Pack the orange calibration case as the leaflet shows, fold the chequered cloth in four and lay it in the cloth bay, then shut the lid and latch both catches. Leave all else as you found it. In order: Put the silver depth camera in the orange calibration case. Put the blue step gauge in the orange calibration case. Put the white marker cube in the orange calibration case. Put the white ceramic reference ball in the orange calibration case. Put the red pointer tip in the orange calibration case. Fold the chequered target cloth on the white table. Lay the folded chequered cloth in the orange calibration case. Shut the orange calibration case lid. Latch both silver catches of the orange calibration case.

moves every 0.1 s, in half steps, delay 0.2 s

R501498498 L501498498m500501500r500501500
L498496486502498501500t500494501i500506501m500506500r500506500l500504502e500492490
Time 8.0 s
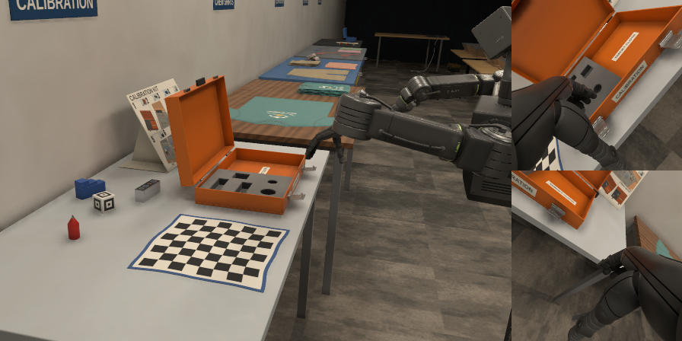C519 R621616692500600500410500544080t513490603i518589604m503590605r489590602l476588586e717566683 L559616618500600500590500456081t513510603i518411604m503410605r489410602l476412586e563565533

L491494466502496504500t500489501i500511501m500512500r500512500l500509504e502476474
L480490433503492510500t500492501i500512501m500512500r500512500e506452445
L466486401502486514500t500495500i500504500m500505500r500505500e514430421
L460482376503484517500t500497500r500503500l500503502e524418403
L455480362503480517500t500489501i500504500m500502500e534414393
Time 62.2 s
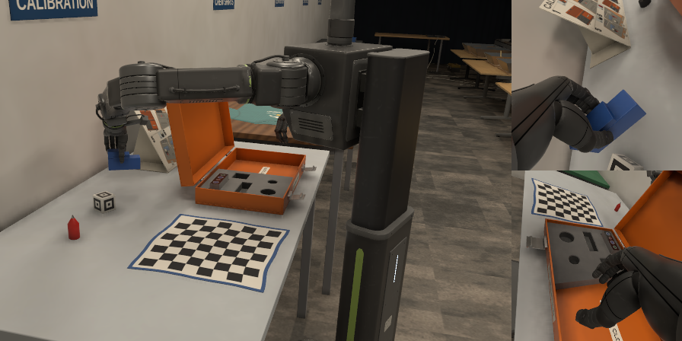C519 R533614666516597481422500437048t513509604i518570605m504570605r490570602l476572592e613556698 L409616599500600500530500405025t513480604i517443605m503443605r490444603l477445592e452550515

B518451580
L501496498 B518453578
B516456572
B514461564
B512466554
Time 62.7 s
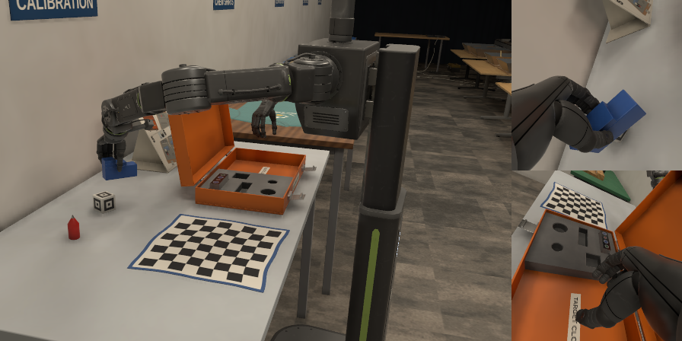C519 R513614679520597485443500418048t513509604i518570605m504570605r490570602l476572592e580556731 L412616581500600500555500417025t513480604i517443605m503443605r490444603l477445592e476550511

B509474542
B506482529
B503491515
hold
hold
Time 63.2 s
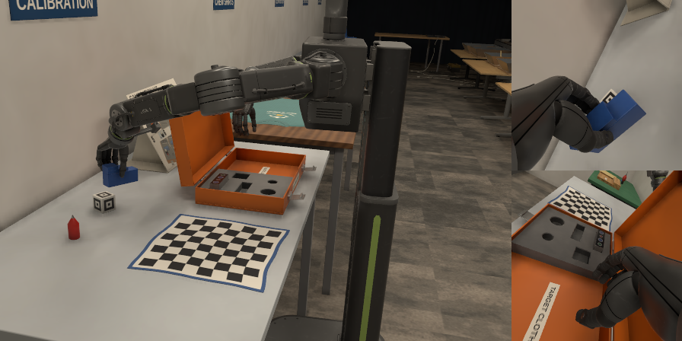C519 R499614683522597489456500410048t513509604i518570605m504570605r490570602l476572592e561555744 L415616571500600500567500426025t513480604i517443605m503443605r490444603l477445592e488550511

hold
hold
hold
L523496499500502500500
L547494497500506500500
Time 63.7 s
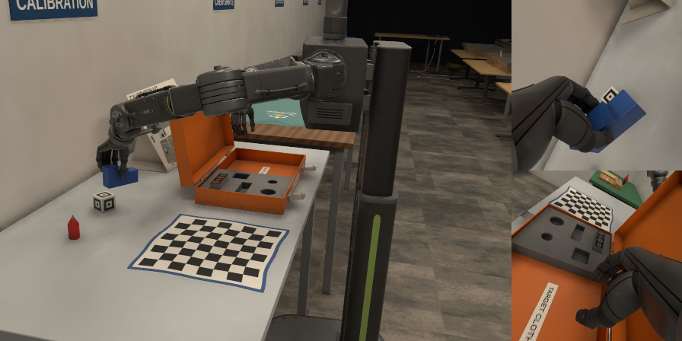C519 R499614683522597489457500410048t513509604i518570605m504570605r490570602l476572592e561555744 L415616570500600500568500426025t513480604i517443605m503443605r490444603l477445592e488550512

L585494493500510500500
L616492491500514500500
L638492492500518500500
L647492496500522500500e578494438
L645494505500532497500
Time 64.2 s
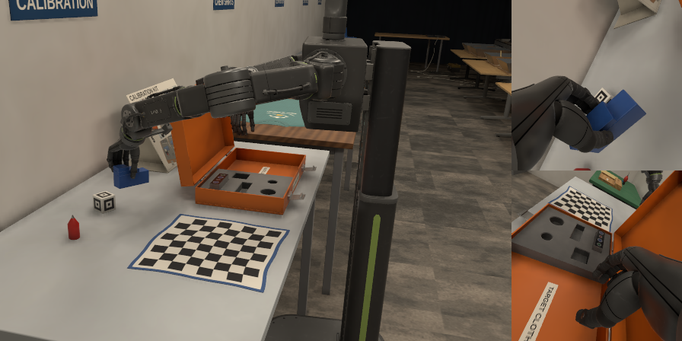C519 R499614683522597489457500410048t513509604i518570605m504570605r490570602l476572592e562555744 L427616569499600500564500423025t513480604i517443605m503443605r490444603l477445592e497549503

L638494515500540497500
L619496523500546497500
L600496526501550498500
L585496530501552498500
L575496533501554498500
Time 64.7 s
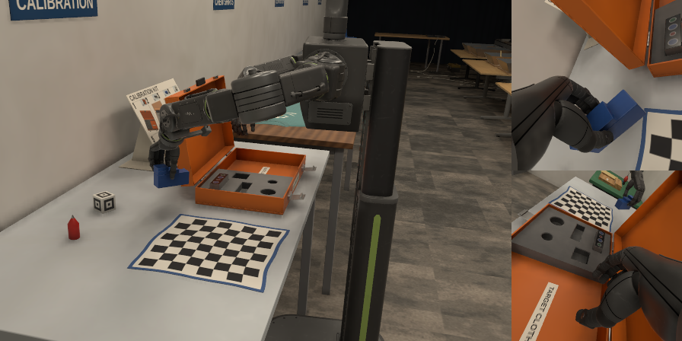C519 R499614683522597489457500410048t513509604i518570605m504570605r490570602l476572592e561556744 L453615571499600500545500411025t513480604i517443605m503443605r490444603l477445592e509549495

L571498535501552498500
L568498535501552498500
L567498534500552500500
L564496535500552500500e474496515
L558496536500552500500
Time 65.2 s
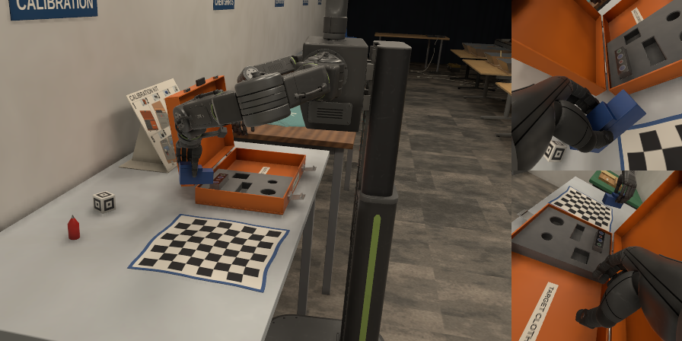C519 R499614683522597489457500410048t513509604i518570605m504570605r490570602l476572592e561556744 L467615577499600500512500401025t513480604i517443605m503443605r490444603l477445592e508550496

L553496536500552497500
L549498538500552497500
L543498539501552498500
L539498538500552500500
L534496538500552500500
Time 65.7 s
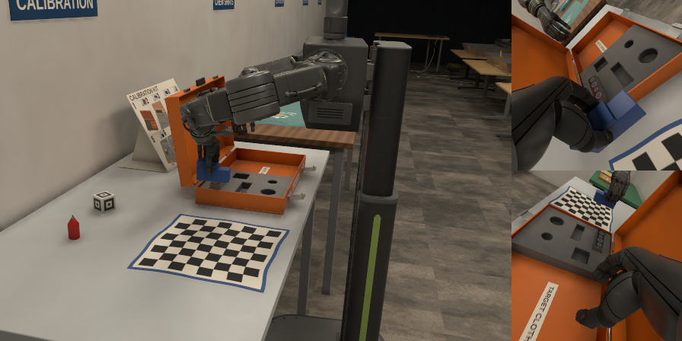C519 R499614683522597489457500410048t513509604i518570605m504570605r490570602l476572592e561556744 L478615584500600500477500403025t513480604i517443605m503443605r490444603l477445592e501549500

L533496539500552500500
L533498539500552500500e445502551
L532498541500552500500e445502554
L532498541500550500500e447500555
L530496540500550500500e450500555
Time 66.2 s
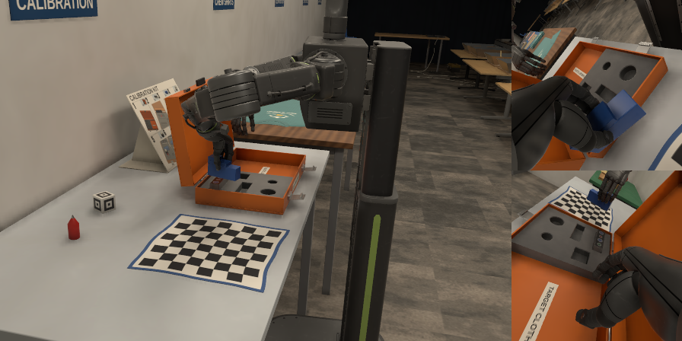C519 R499614683522597489457500410048t513509604i518570605m504570605r490570602l476572592e561556744 L484615592500600500444500417025t513480604i517443605m503443605r490444603l477445592e491550508

L532498538500550500500e450500560
L529496539501552498500
L527498537500552500500
L524498538500552500500
L523498537500550500500
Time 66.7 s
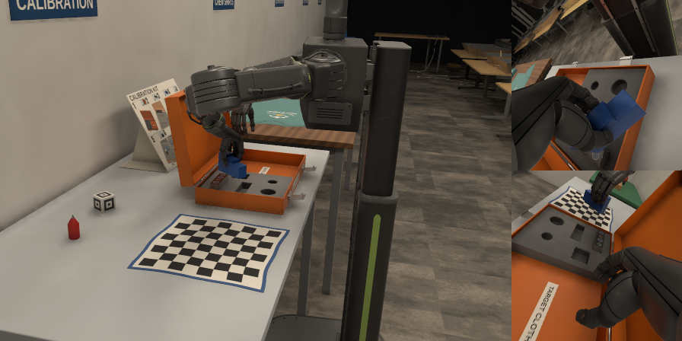C519 R499614683522597489457500410048t513509604i518570605m504570605r490570602l476572592e561555744 L490615600500600500419500441025t513480604i517443605m503443605r490444603l477445592e482551520

L521498535500550500500
L519498534500550500500e465502574
L518500533499552502500e467500578
L517500535499552502500e468488583
L517500535499550502500e471474590
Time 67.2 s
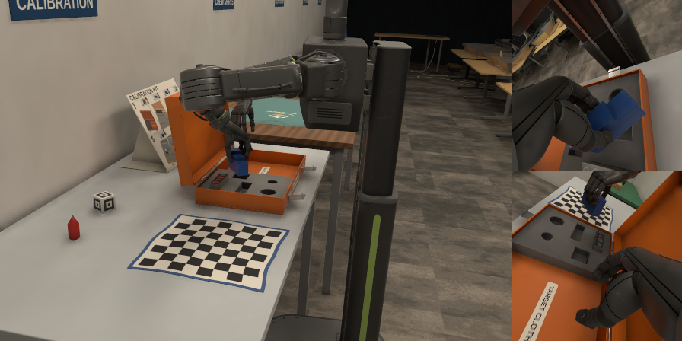C519 R499614683522597489457500410048t513509604i518570605m504570605r490570602l476572592e561555744 L494615607500600499404500472025t513480604i517443605m503443605r490444603l477445592e474552534

L517498535499550502500t499478493i501511497m500505499l500502499e474470590
L515498533499550502500e480460595
L516502532499550502500e485464598
L516524529499546502500e490470594
L514548525499540502500e494490592
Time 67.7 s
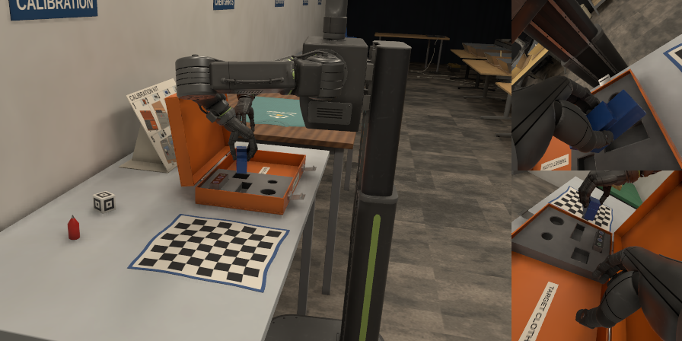C519 R499614683522597489457500410048t513509604i518570605m504570605r490570602l476572592e561555744 L497616614499600499400499506025t513480604i519443605m503443605r490444603l477445591e469546552

L510564517502528501500e497514565
L504562508502516501500e498526543
L502546501
hold
hold
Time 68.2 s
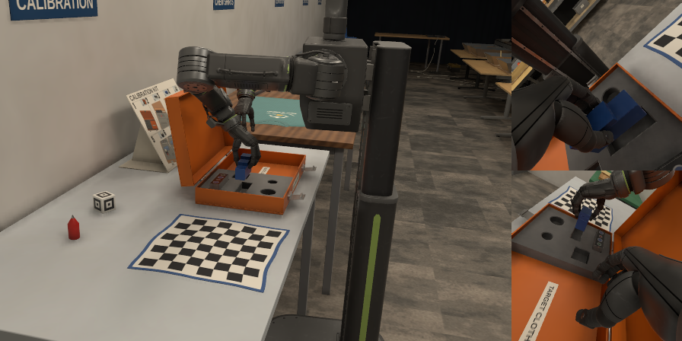C519 R499614683522597489457500410048t513509604i518570605m504570605r490570602l476572592e561556744 L498626618498600498404499528025t513480604i519443605m503443605r490444603l477445591e469548564

L504500498
hold
hold
L502508497
L504520495498500499500
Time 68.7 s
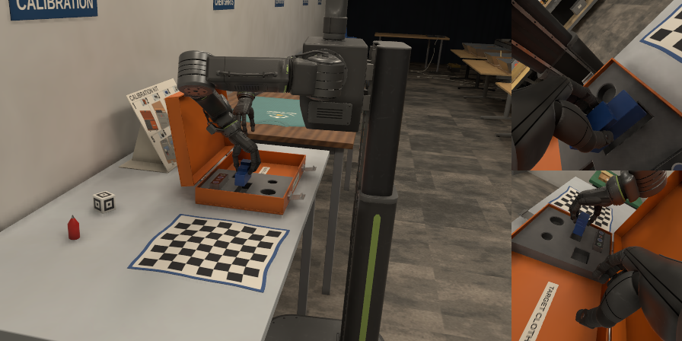C519 R499614683522597489457500410048t513509604i518570605m504570605r490570602l476572592e561556744 L498628618498600499404498528025t513480604i519443605m503443605r490444603l477445591e469548565

L504526495
L504524498
L504520498
L504520498
L502522497
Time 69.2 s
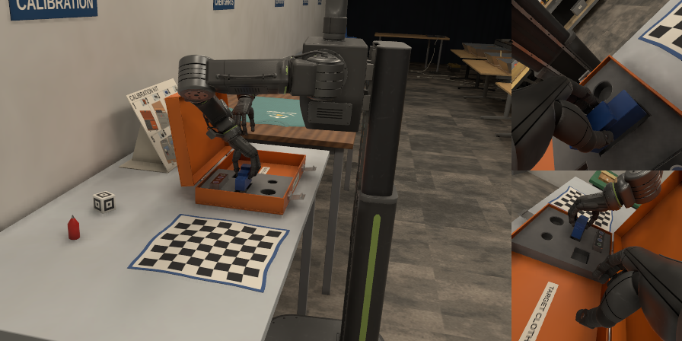C519 R499614683522597489457500410048t513509604i518570605m504570605r490570602l476572592e561556744 L499632618498600498404499528025t513480604i519443605m503443605r490444603l477445591e469552566

L501526498t500483496i499508498m500504499r500502499l500501500
L501528498t500494499i500503499m500501499r500501500e502514511
L501526498t500501500i500499500m500499500r500499500l500499500
Lt500501500m500498500r500498500l500498500
Lt500501500i500498500m500498500r500498500l500497500
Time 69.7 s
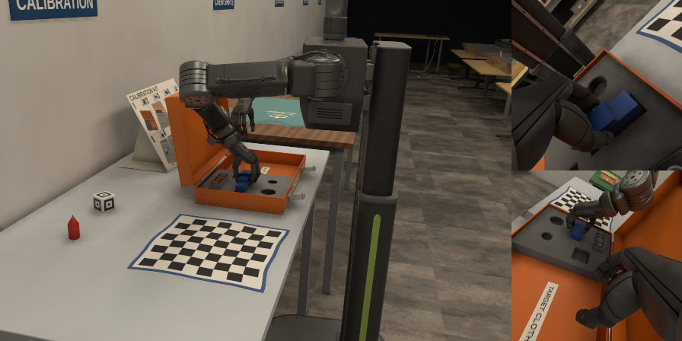C519 R499614683522597489457500410048t513509604i518570605m504570605r490570602l476572592e561556744 L499638618499600498404499528027t513482605i519442605m503443605r489444603l477445591e469555567

Lt500502500i500498500m500497500r500497500l500497500
Lt500505499i500494500m500495500r500493500l500493500
Lt500507499i500493500m500493500r500491500l500489500
L502496497t500504500i499494500m500492500
L502480497i499496500m500493500l500495500
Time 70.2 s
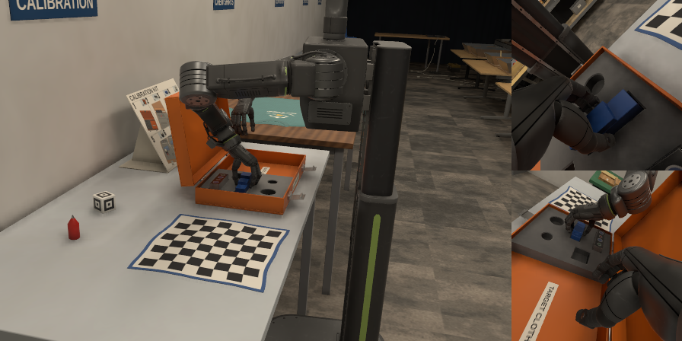C519 R499614683522597489457500410048t513509604i518570605m504570605r490570602l476572592e561556744 L499639618498600498404499528037t513487604i519436605m503437605r489436603l477437591e469555567

L501454498i499499500m501497500r500499499
L501416498t500499500m501500500
Re500502500 L501388496500496500500t500502500i500497500m500499500r500497500l500497500e497430473
L497388488500484500500t500508500i500492500m500493500r500491500l500494501e500428453
L494404478501472498500t500510500i500490500m500491500r500490500l500493500e504436441
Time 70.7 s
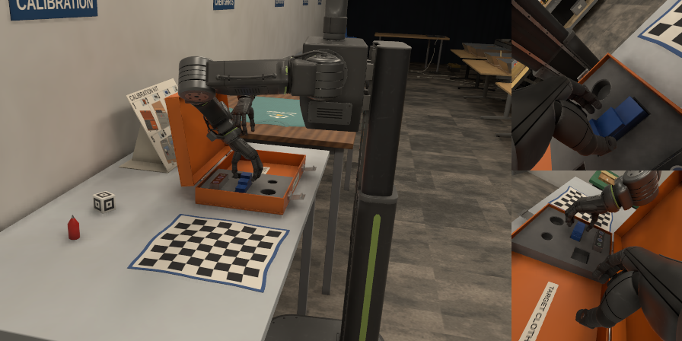C519 R499614683522597489457500410048t513509604i518570605m504570605r490570602l476572592e561556744 L499628618498600498404499528044t513489605i518433605m504432605r489432602l477431591e469549564

L490436470501460498500i500492500r500492500
L487464463501452498500m500496500l500496499
L487484461501450498500t500502500l500497499
L487494461501448498500
L487496461501448498500e519494424
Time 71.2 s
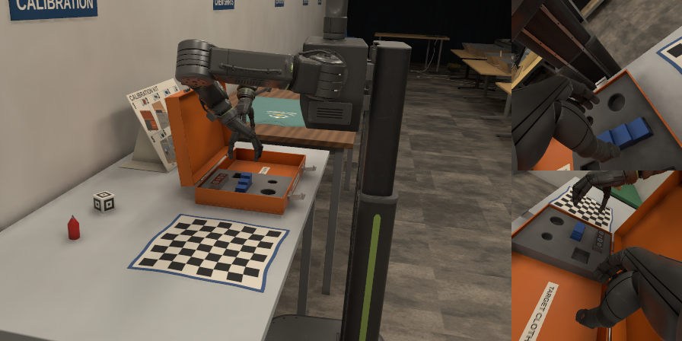C519 R499614683522597489457500410048t513509604i518570605m504570605r490570602l476572592e561556744 L497616613499600499400499503063t513498605i518422606m504423605r489422602l477422591e470541551

L487498461501448498500
L487496461500448500500
L487498461500448500500
L484498461500448500500
L484498461503448500500e536494425
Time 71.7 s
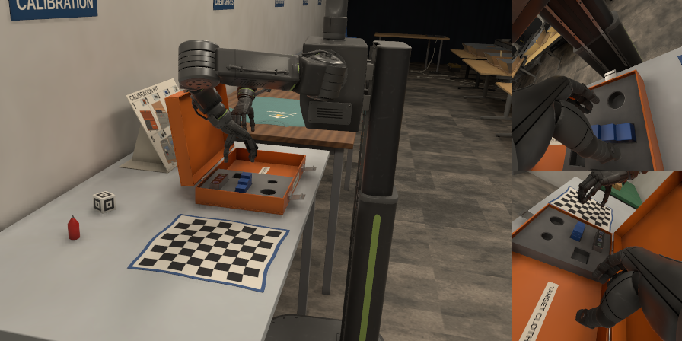C519 R499614683522597489457500410048t513509604i518570605m504570605r490570602l476572592e562556744 L494615606500600499405499468064t513499605i518422606m504422605r489422602l477421590e474539535

L481498459503448500500
L478498459502448501500
L476498458500448500500
L474498458500448500500
L474498458500448500500e550514432
